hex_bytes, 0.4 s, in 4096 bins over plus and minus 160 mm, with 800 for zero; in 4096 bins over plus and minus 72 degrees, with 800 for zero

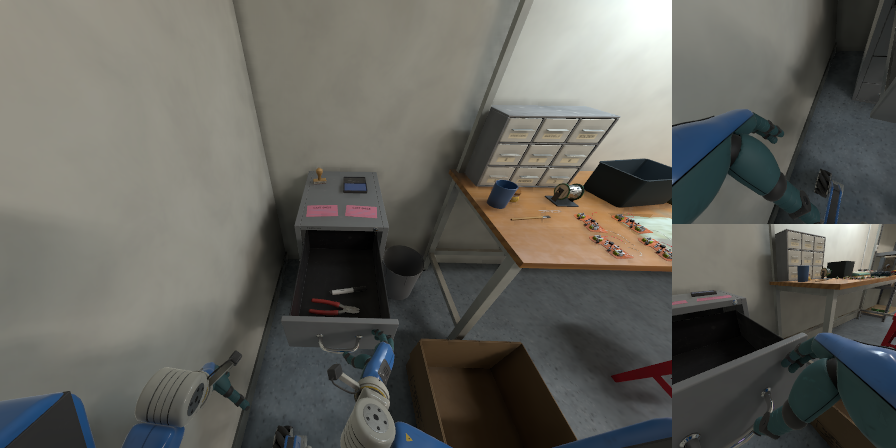R 68 609 241, -33 72 61, 85 -6 53, 78, tips 15 0 125, 20 92 126, 4 93 125. L -246 651 155, 41 91 -7, 73 -37 -57, 96, tips 15 12 123, 21 -106 124, 4 -106 125. Base. Head 0 40. Camera 732, 0 64 77, 100 0 0

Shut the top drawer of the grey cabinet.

A00A01A1D7FC7FE8042EA8008008008008008008008008007FB8017FE8008008000008008008008008008008008008007FC800800800800
